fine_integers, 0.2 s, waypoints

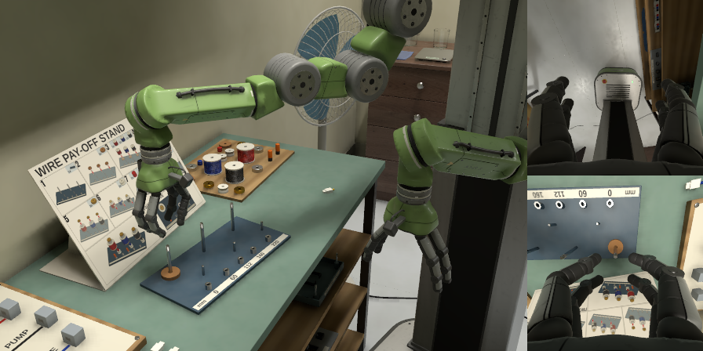R 618 -403 144, 0 0 -100, 99 12 0, 38, tips 19 -27 147, 18 27 146, -18 27 147, -18 -27 146. L 387 35 111, 0 0 -100, 0 -100 0, 126, tips 18 74 147, 18 -74 147, -18 -74 147, -18 74 147. Base. Camera 1205 431 748, -65 -61 -45, -67 74 -3
61769,-40330,14402,-20872,-23475,-38,3766,1880,-2667,14694,1842,2699,14637,-1842,2711,14683,-1842,-2661,14621,38716,3500,11092,-31406,8,34,12610,1842,7400,14657,1842,-7409,14653,-1842,-7409,14653,-1842,7407,14654,0,0,0

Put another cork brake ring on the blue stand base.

61835,-40364,14423,-20864,-23478,-28,3832,1879,-2720,14721,1842,2734,14645,-1842,2679,14718,-1842,-2696,14629,38784,3490,11120,-31407,1,45,12610,1842,7400,14657,1842,-7409,14653,-1842,-7409,14653,-1842,7407,14654,14,6,3
